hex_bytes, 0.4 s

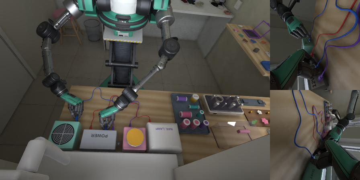R -249 692 315, 4 74 -67, 100 0 6, 0, tips 15 36 124, 16 57 125, 7 45 63, -11 43 56, -22 41 51. L -86 692 259, -5 76 -65, 100 0 -7, 0, tips 16 -38 124, 16 -59 125, 7 -45 63, -11 -43 56, -22 -42 51. Base. Camera 730, 8 80 59, 100 -9 0

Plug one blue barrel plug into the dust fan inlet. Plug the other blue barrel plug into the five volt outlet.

7BD7F7831800800800FFF800800800800800800800800800800800800800800800800800800800800800FE77F080A80B80280C7F58008008008008008008008008007FC800800
